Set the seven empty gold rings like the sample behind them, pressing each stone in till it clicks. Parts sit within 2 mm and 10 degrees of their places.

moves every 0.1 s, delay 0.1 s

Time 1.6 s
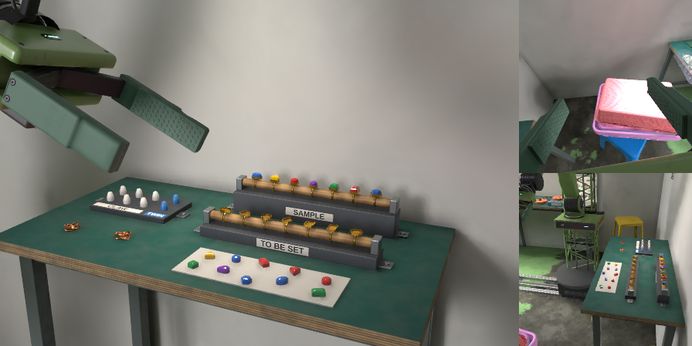C518 R484526347582543462464486408104e365410401

hold
B500500504
B500500514
B500500529
B500500543
B500500555
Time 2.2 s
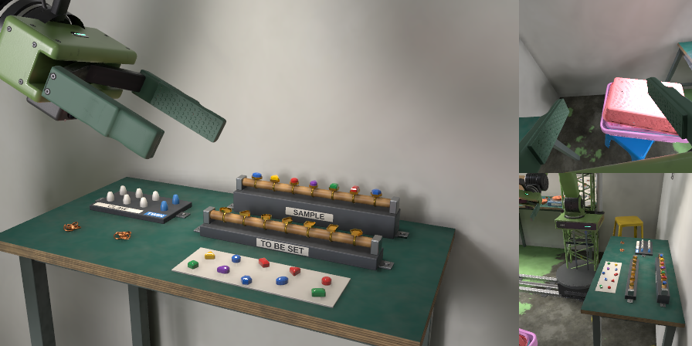C518 R489526359584543466469487406104e367410405

B500500564
B500500571
B500500574
B500500574
B500500571
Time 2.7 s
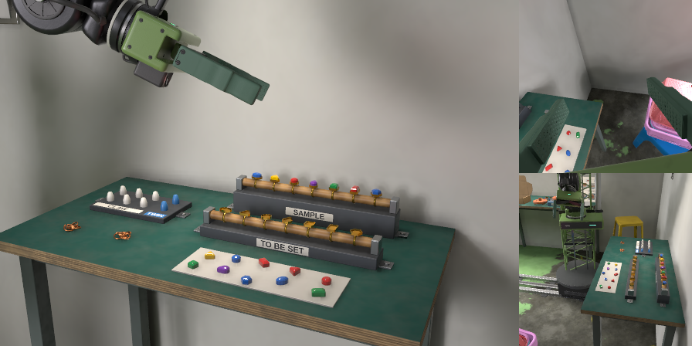C518 R503526414589543488493486401104e373410426

B500500565
B500500556
B500500545
B500500532
B500500517
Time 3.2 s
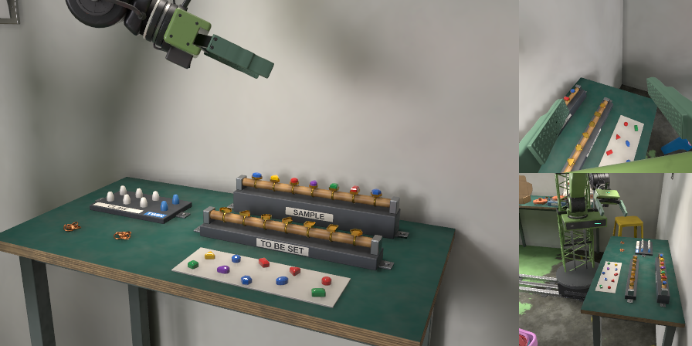C518 R503526461590543507514486402104e373410448

hold
hold
hold
hold
hold
R502501499498501502500
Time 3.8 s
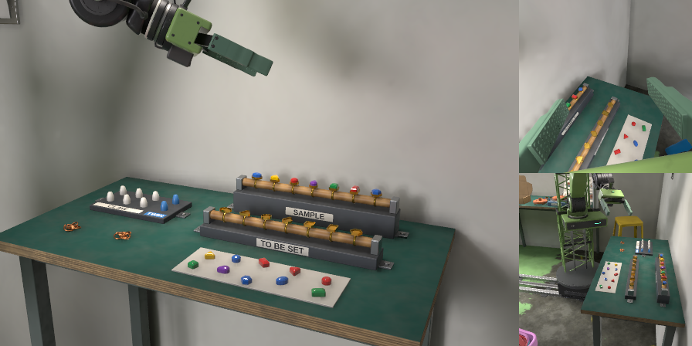C518 R503526465590543509516486402104e373410450

R504502497496502504500
R506504496494503507500
R508506494492504510500
R509507495494503512500
R508507496497501512500
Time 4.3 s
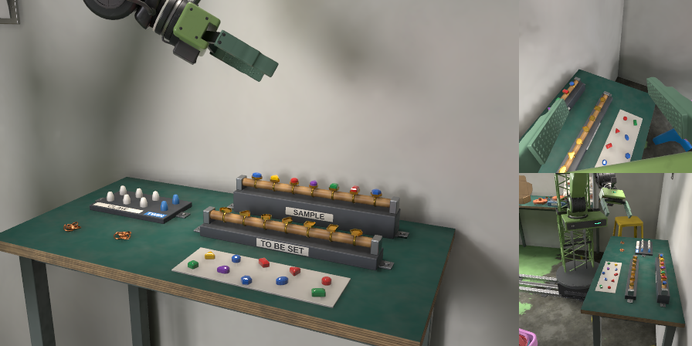C518 R505528463585552501514479403104e374410452

R507506495499500511500
R508507495501498512500
R511508495505495513500
R513509494508492513500
R511508494510492511500
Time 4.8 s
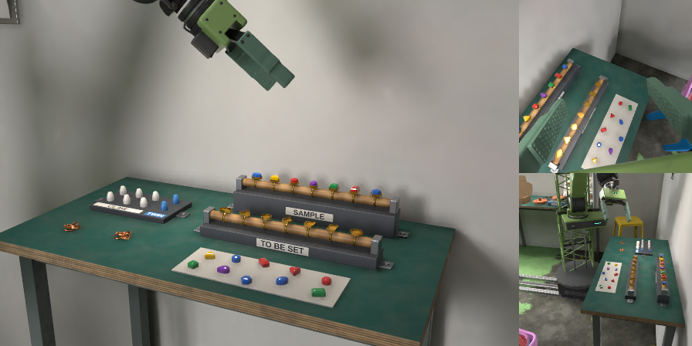C518 R510532461572570503521483404104e378412450

R509506496509492508500
R506505498507494504500
R503504499504497502500
R500502500502499501500
R500501500
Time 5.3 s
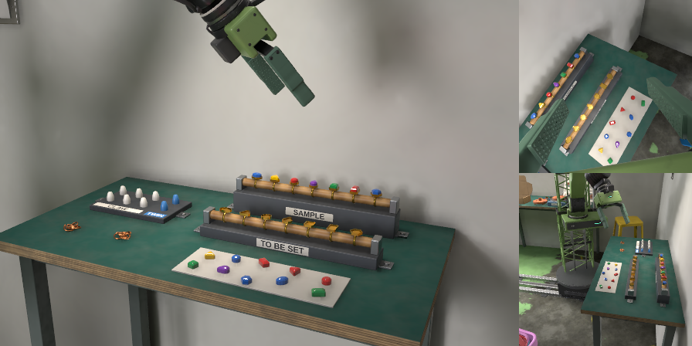C518 R514535459561577521533500406104e384416443

hold
hold
R500507499500500500460
R500516497500499501460
R500530495501499502460
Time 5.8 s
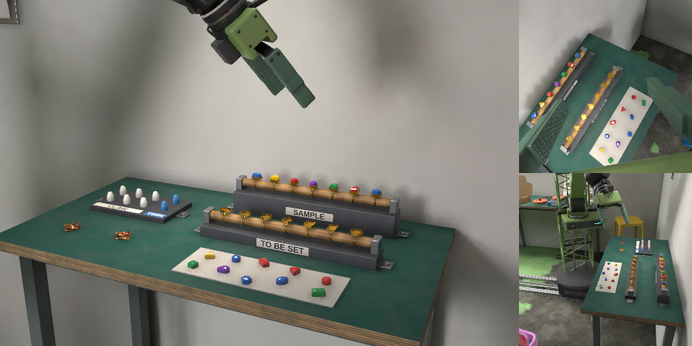C518 R514536459560577522533500406104e385416443

R500541493502499502460
R500548491502499502460
R500550490501499503460
R500550490500499502472
R501551491500499502500
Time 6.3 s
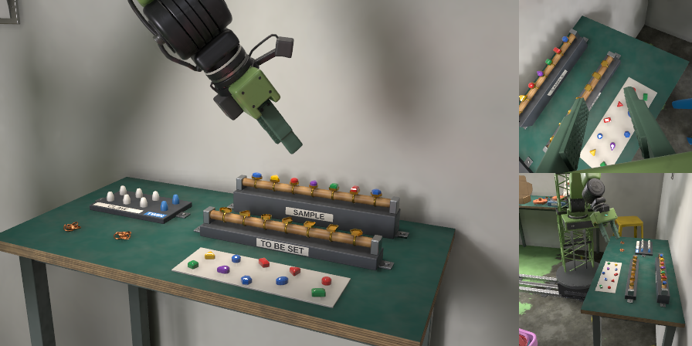C518 R514558455557579525535504406038e398425440

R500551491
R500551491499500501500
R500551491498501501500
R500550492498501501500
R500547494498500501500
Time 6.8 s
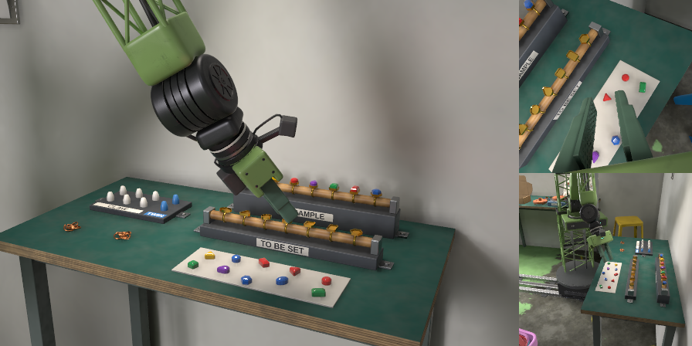C518 R514585450555580524535504407025e415439437

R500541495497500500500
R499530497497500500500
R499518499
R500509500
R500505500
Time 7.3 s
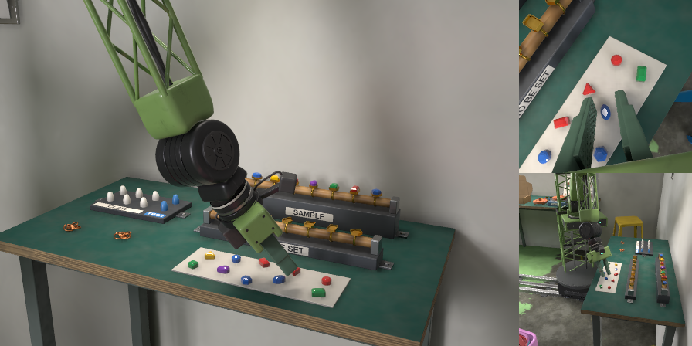C518 R514604448554582521535500406025e425450437

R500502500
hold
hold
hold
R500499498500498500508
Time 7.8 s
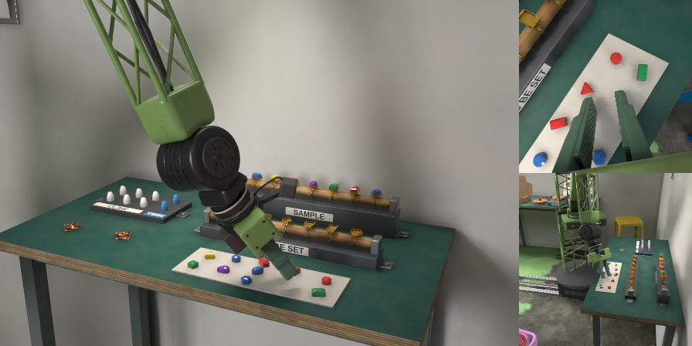C518 R514605448554582521535500406025e426451437

R501499496500495499500
R503499493501490497500
R504499491502486496500
R503498489502484496500
R503498489502483496500
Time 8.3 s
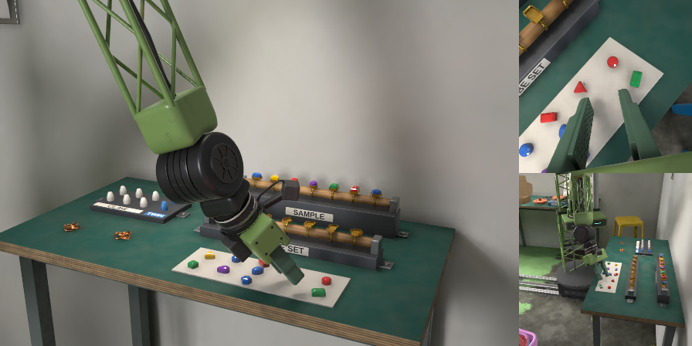C518 R516605444553579530550500413033e427453431

R503498489502483497500
R503499488502482498500
R503499488502482498500
R502501489502482499500
R502500489501482499500
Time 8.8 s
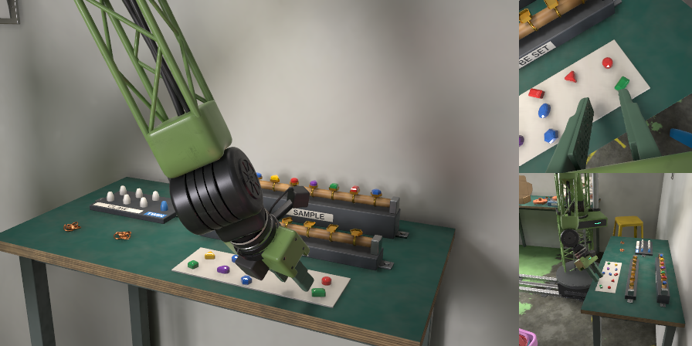C518 R517604438544575549575499434033e429457419

R502499489499482499500
R502501489498483500500
R502501490498483501500
R502501490497483502500
R501501489496483502500
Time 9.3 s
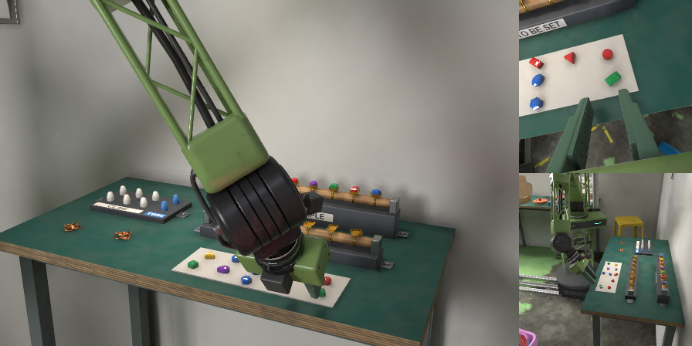C518 R518604433526577559592498462033e433464411

R501502490496485502500
R501502491496487502500
R501501493497492502500
R501500496498496501500
hold
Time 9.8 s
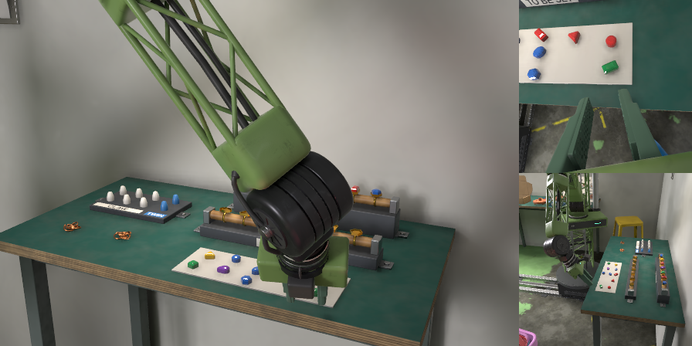C518 R519605428510581557599500483033e436469409

R500500500
hold
hold
R500495500500500500537
R500489500
R500482500
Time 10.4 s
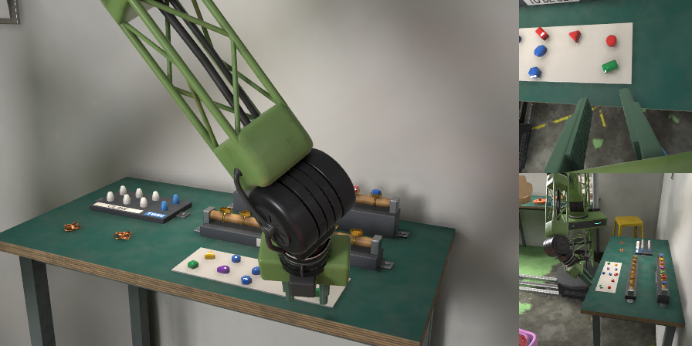C518 R519604428509582557599500484041e436468409

R500478500
R500481500
R500488500
R501496500
hold
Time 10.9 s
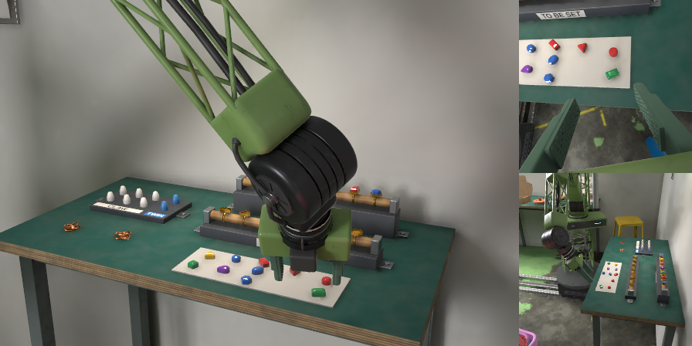C518 R519595428509582557599500484070e432463410

hold
hold
R499500502502502500460
R498500505503505499460
R497500509505510498460
R495500514507514497464
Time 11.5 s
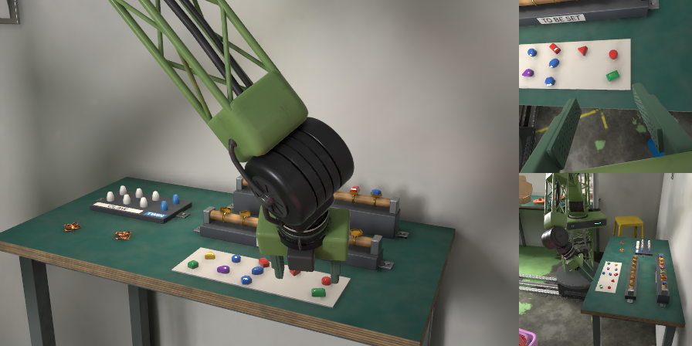C518 R518595429512580559598500480061e432462410

R494502515507517497500
R493502516506518498500
R493502517504519498500
R493502517503519499500
R492503517502519500500
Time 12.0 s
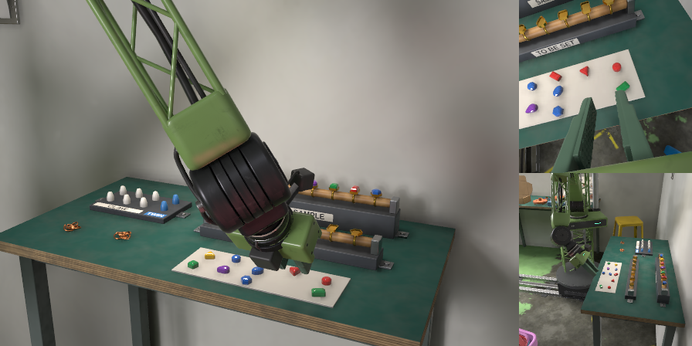C518 R515596437534573560588499452025e428456413

R492504517501519501500
R491504518499519501500
R491504519498519502500
R491506519497519504500
R490506518496519504500
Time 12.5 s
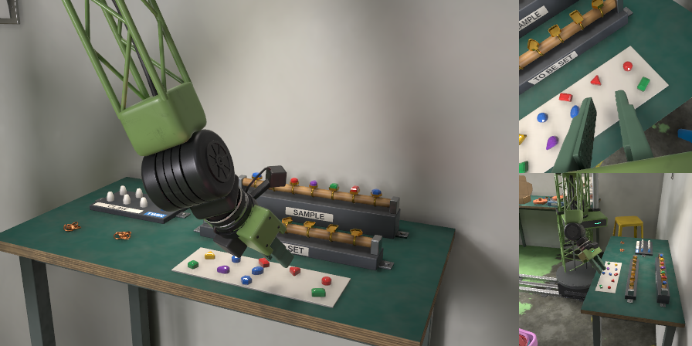C518 R511598446552573545565500424025e424450425

R490507518496518505500
R490509517496517506500
R492510514497515506500
R494510510498512505500
R497509505499507504500
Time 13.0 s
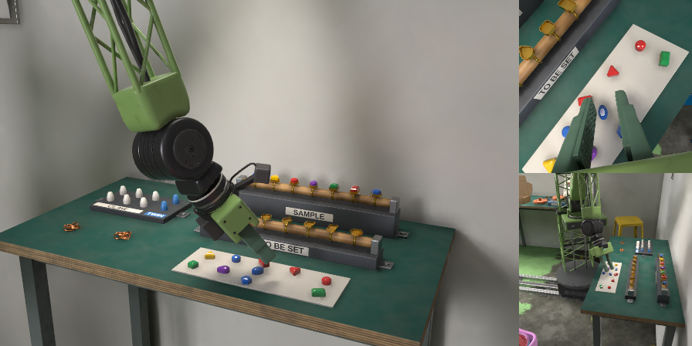C518 R505602455555580523538500408025e422446441

R499507501
R500503500500501500500
R501501500
hold
hold
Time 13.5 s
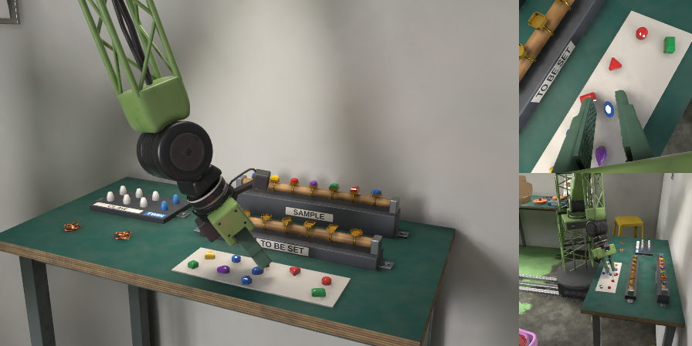C518 R505605456554582518532500405025e423448444

R500503500500497500500
R501506501500494500500
R501508501
R500507500
R500504500
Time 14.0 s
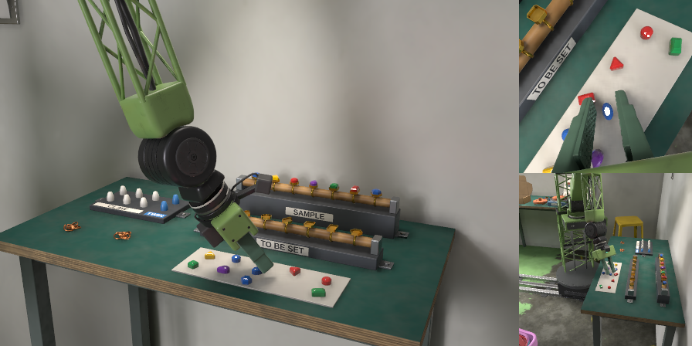C518 R505607457553582521537500407025e425450443

R500502500
hold
R500500500500500500475
hold
hold
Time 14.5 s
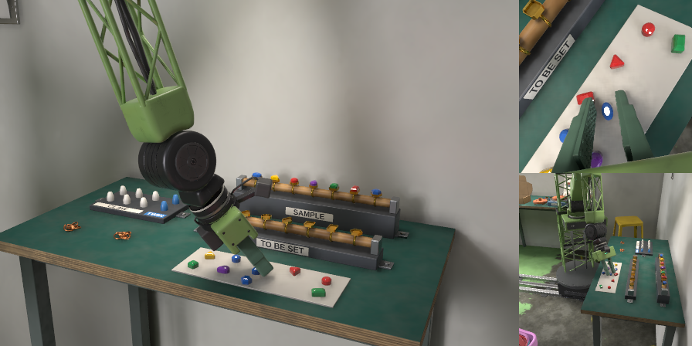C518 R505608457553582521537500407023e425450443

hold
hold
hold
R500497500
R500491500500501501500
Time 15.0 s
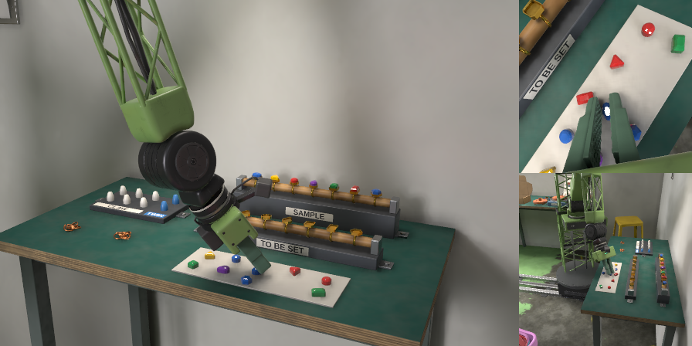C518 R505608457553582521537500407012e425450443

R499486502501504503500
R497484506502507505500
R496484510503508507500
R495486513502509507500
R494489515501510506500
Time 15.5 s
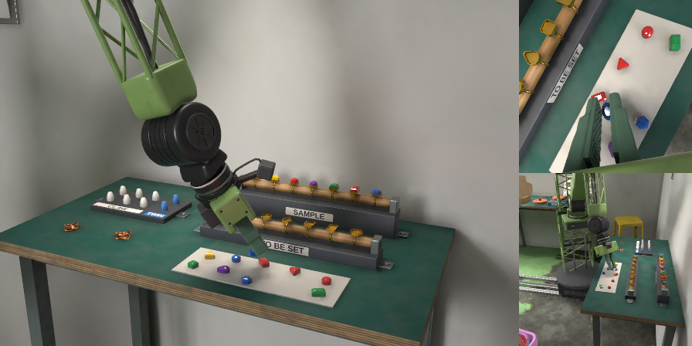C518 R504601460548586519527506404012e421445445

R493493517500510506500
R493493519499511506500
R491491524497514505500
R489490527497515505500
R490492523497513503500
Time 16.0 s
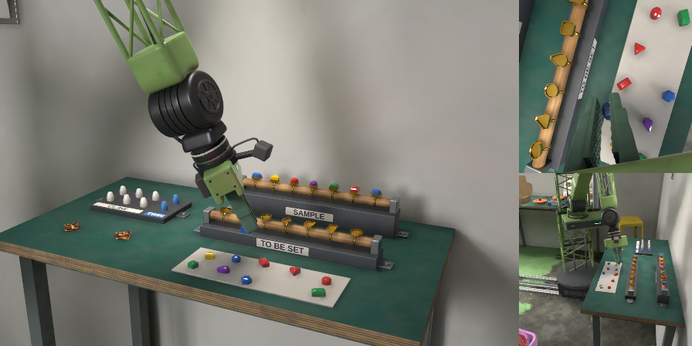C518 R499596470542590507504506400012e415440456

R493494516498510501500
R494495514498508500500
R494495514497508500500
R493495516497509499500
R493495517497510498500
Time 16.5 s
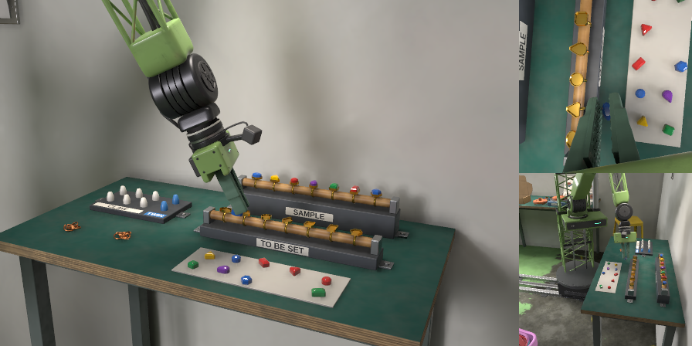C518 R496593479541591495486501401012e410437467

R493494518497510497500
R493496519497511495500
R492498521497511493500
R492500522497511492500
R493504517498509492500
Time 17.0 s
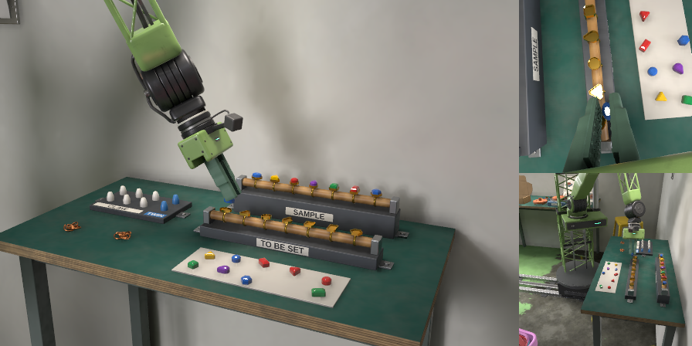C518 R491591489547587482467498406012e406437479

R496508510499507494500
R498508504500505496500
R499506501500503498500
hold
hold
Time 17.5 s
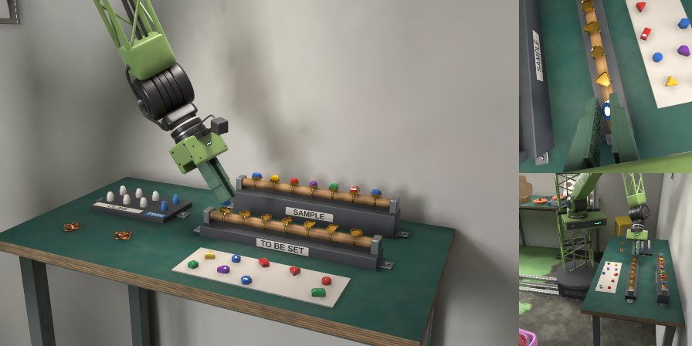C518 R490594493552582476458500409012e406440487

hold
R500503500500499500500
R500505500
R500506500500499500500
R500505500
R500505499
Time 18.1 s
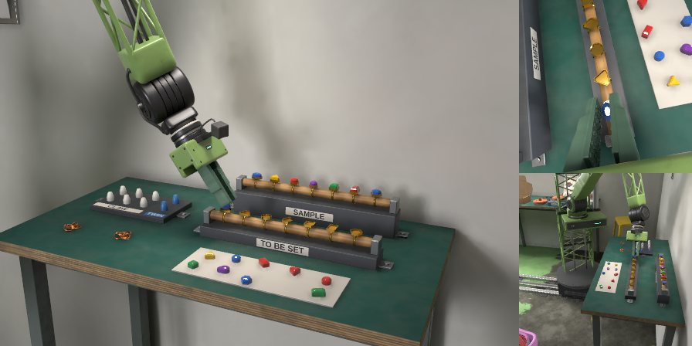C518 R490596493552582477459500409012e407441488

R500506500
R500509500
R500511500
R500511500
hold
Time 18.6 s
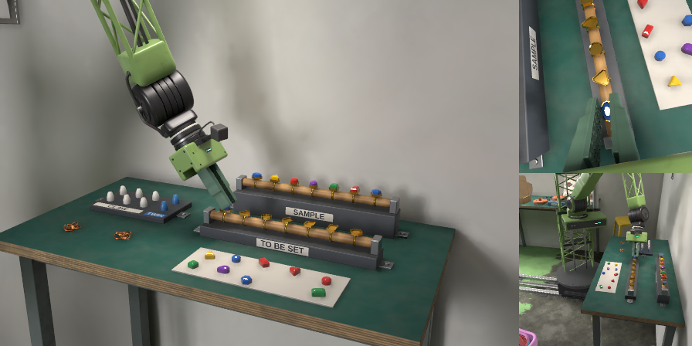C518 R490596493553582476459500409012e408442488

R500511500
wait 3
R500507500
R500504500
R500502500
R500500501
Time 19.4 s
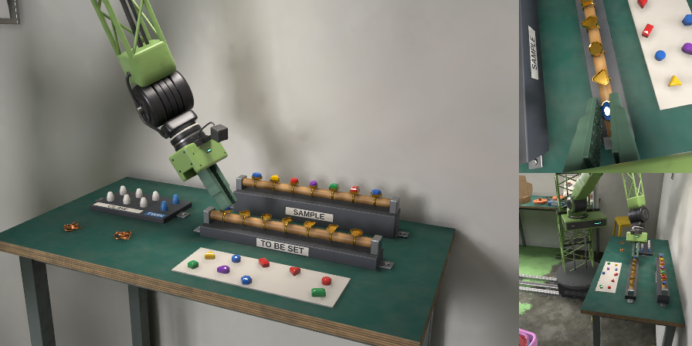C518 R490597493553582476459500409012e408442488

R500499501
hold
hold
R500499500500500500512
hold
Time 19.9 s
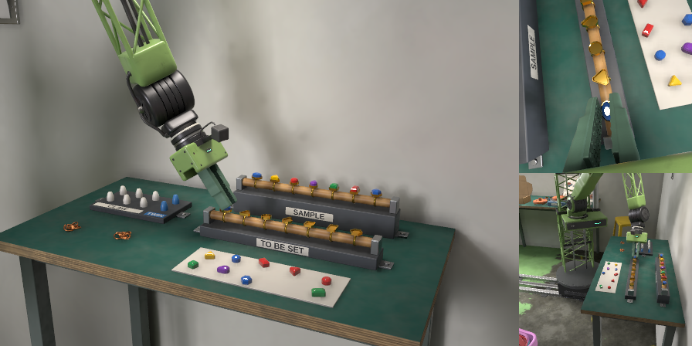C518 R490597493552582476459500409012e408442488

hold
hold
R500498500500499500504
R500493501500498501500
R500489500500494502500
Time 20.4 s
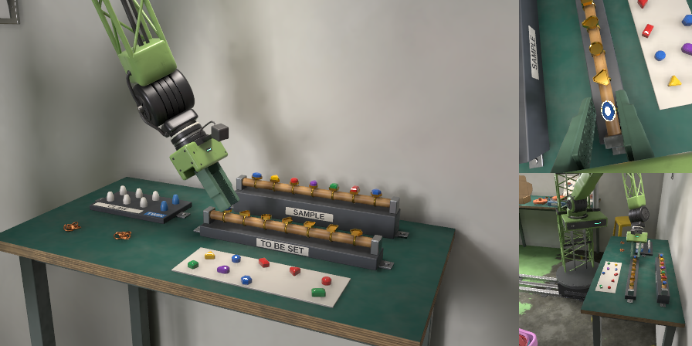C518 R490596493552582477460500409028e408441488

R500488499500489504500
R499491496500485506500
R498493492500484507500
R497496489500483507500
R497499487500482507500
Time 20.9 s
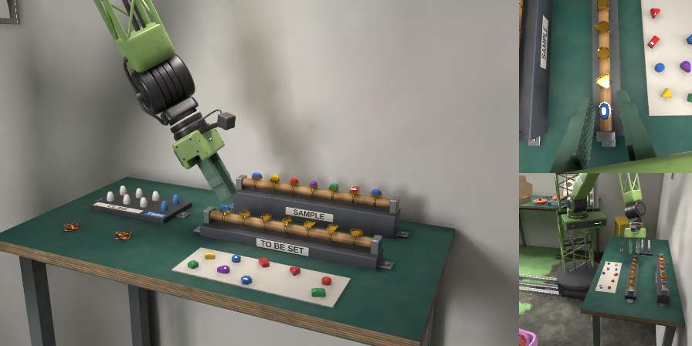C518 R489591492549586487479497402028e404436481

R497502487501482506500
R497503488501483505500
R496503488501482504500
R496504488502482503500
R496506488502482503500
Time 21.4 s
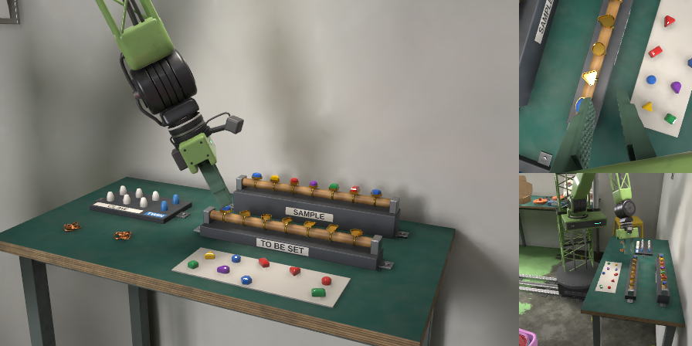C518 R488591485542591502513497401028e405434469

R496508489502482502500
R496508489502482501500
R496507489503482500500
R496508490504482499500
R496508489504482498500
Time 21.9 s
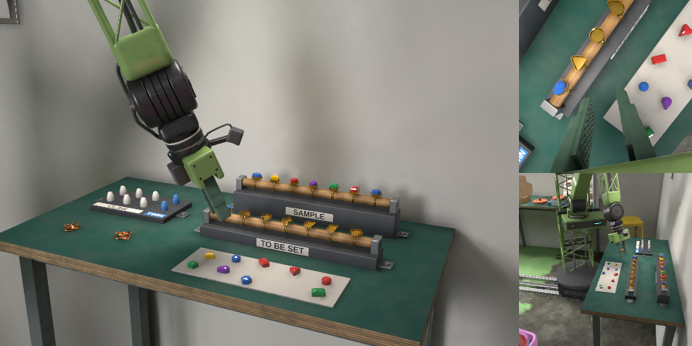C518 R486595479535592519545501410028e409435459

R496509489504482497500
R496509490504482496500
R497511491504482495500
R497511493504483494500
R497512495504485495500
